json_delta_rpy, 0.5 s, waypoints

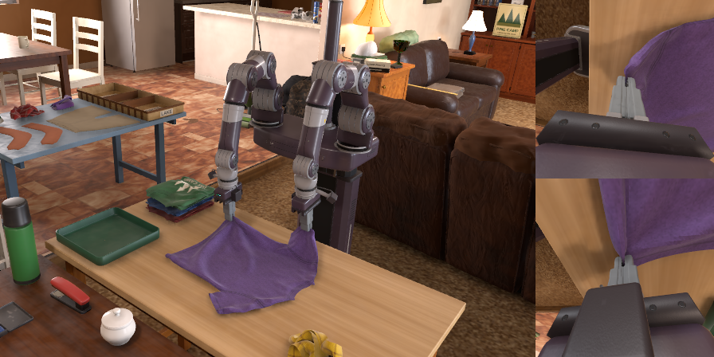R 386 -93 857, -9 0 -100, 100 1 -9, 3. L 345 196 908, -16 0 -99, 99 -1 -16, 3. Base. Camera 1608 934 1711, -74 -53 -40, -60 80 5

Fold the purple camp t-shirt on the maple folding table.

{"right": {"position": {"x": 10.4, "y": -1.7, "z": 3.9}, "rotation": {"roll": 0.0, "pitch": 4.1, "yaw": 0.0}, "grip": 0.00}, "left": {"position": {"x": 49.4, "y": -3.3, "z": 13.0}, "rotation": {"roll": 0.0, "pitch": -0.7, "yaw": 0.1}, "grip": 0.00}, "base": {"forward": 0.2, "left": 0.0, "turn_left": 0.0}}
